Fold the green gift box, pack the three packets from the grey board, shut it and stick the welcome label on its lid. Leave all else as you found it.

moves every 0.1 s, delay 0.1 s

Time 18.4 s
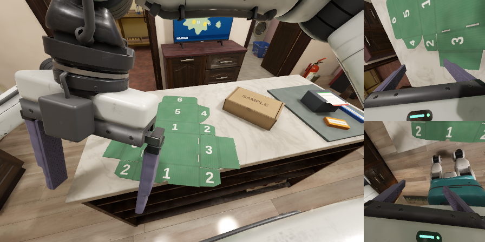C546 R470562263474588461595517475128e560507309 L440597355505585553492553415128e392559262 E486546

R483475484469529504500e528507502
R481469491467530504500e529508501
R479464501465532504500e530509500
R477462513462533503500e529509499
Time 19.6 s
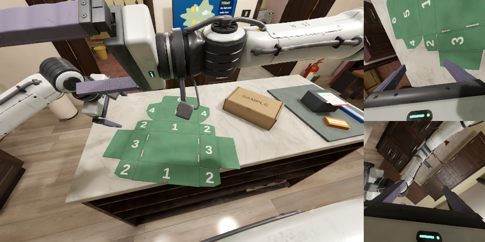C546 R452527302400507497496416446128e594518306 L440597355505585553492553415128e392559262 E486546

R542532587469538500500
R552542578471538498500
R560550566472537496500e516509493
R566556552473535495500e515511493
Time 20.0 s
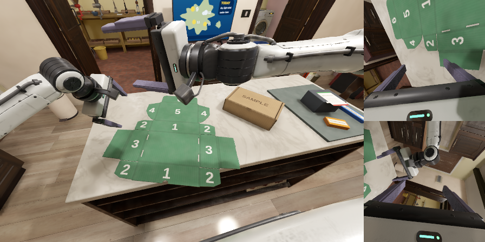C546 R469540339413517547480402499128e603523303 L440597355505585553492553415128e392559262 E486546

R569559538474534494500e512509494
R571558525476532493500
R570555512478529492500
R567551502480526491500
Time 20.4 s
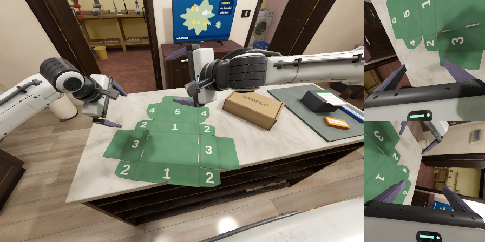C546 R499566357447547571485413547128e609528300 L440598355505585553492553415128e392559262 E486546

R562545494482524491500
R556539489484521491500
R550532485485518491500
R543526483487515492500
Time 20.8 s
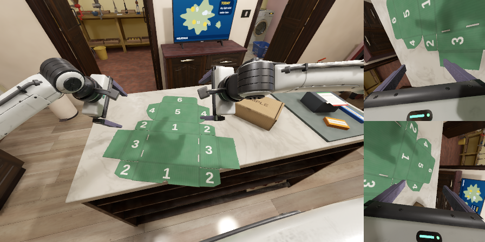C546 R527586355480571567497431572128e614530297 L440598355505585553492553415128e392559262 E486546

R536520484490513493500
R529515486492510494500
R521511488494507495500
R514507492496505497500
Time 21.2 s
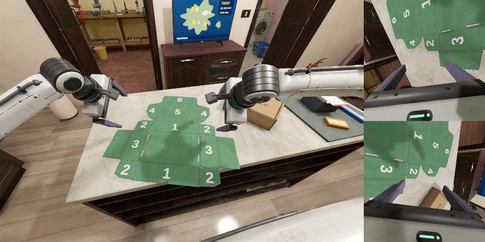C546 R543596348500583556506444582128e617532295 L440598355505585553492553415128e392559262 E486546

R507503496498503498500
R502501499499501499500
hold
hold
